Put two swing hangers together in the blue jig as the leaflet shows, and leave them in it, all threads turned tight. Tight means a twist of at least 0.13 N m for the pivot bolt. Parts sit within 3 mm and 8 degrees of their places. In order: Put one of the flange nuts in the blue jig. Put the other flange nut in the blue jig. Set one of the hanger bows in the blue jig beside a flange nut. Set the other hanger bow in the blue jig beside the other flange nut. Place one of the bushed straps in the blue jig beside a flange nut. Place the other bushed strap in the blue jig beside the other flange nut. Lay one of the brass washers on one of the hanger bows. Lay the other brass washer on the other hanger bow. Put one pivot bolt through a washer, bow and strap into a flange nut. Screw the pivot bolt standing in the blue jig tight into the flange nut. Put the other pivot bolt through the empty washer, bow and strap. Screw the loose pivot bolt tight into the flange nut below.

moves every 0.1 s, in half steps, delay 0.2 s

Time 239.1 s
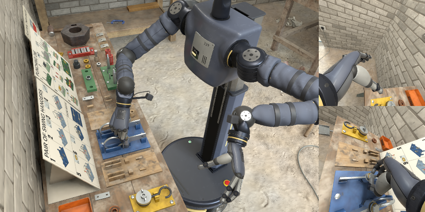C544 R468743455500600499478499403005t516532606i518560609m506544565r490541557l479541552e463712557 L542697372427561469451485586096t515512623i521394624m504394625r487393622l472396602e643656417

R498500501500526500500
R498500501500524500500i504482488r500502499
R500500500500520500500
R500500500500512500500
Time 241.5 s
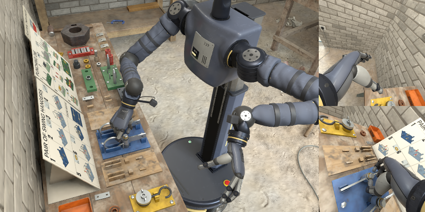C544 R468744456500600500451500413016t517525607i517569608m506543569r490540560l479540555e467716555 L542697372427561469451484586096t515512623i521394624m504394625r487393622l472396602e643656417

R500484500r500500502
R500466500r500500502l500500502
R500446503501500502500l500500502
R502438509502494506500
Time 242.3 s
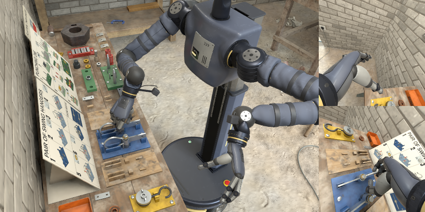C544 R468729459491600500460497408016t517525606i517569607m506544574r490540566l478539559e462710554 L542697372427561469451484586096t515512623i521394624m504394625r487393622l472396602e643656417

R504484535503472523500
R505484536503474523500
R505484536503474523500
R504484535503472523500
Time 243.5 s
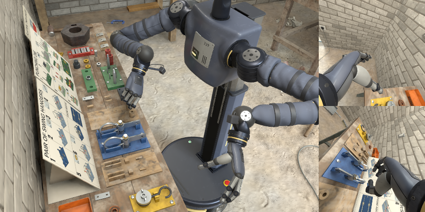C544 R470718481447583486519495402016t517525606i517569607m506544574r490540566l479539560e454701577 L542697372427561469451484586096t515512623i521394624m504394625r487393622l472396602e643656417

R501490522503484513500
R502494516500490510500
hold
R501500502500498500500
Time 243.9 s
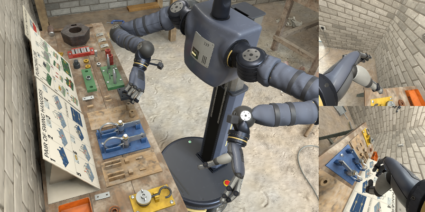C544 R470716485440577479532500405016t517525606i517569607m506544574r490540566l479539560e453697584 L542697372427561469451485586096t515512623i521394624m504394625r487393622l472396602e643656417

R500500500
hold
hold
hold
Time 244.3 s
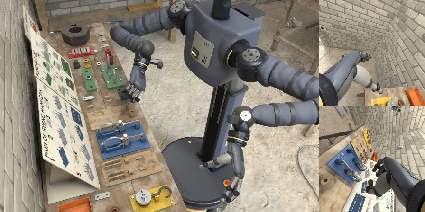C544 R470715486439576478534500406016t517525606i517569607m506544574r490540566l479539560e453696586 L542697372427561469451484586096t515512623i521394624m504394625r487393622l472396602e643656417

hold
hold
hold
hold
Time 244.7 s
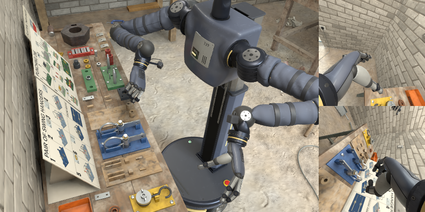C544 R470715486439577478534500406016t517525606i517569607m506544574r490540566l479539560e453696586 L542697372427561469451485586096t515512623i521394624m504394625r487393622l472396602e643656417

hold
hold
hold
hold
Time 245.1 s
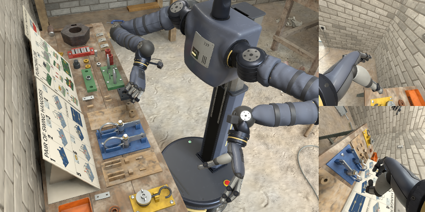C544 R470715486439577478534500406016t517525606i517569607m506544574r490540566l479539560e453696586 L542697372427561469451485586096t515512623i521394624m504394625r487393622l472396602e643656417

done
